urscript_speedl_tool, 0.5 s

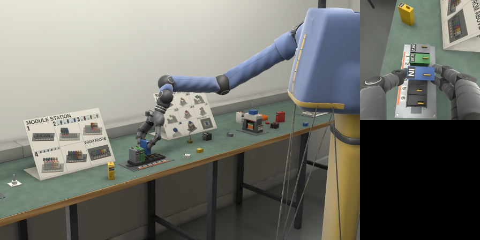R -170 748 2380, -38 87 -31, -66 -2 75, 51, tips 0 -36 175, 15 37 178, -15 37 177. Base. Camera 853, 0 25 97, 100 -1 0

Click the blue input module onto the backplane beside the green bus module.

speedl(in_tool([0.004, -0.004, 0.015, 0.00, 0.00, 0.00]), a=5)
rq_move(195)
set_thumb([0.000, 0.000, 0.000])
set_index([0.000, 0.000, 0.000])
set_middle([0.000, 0.000, 0.000])
set_base([0.000, 0.000, 0.000])
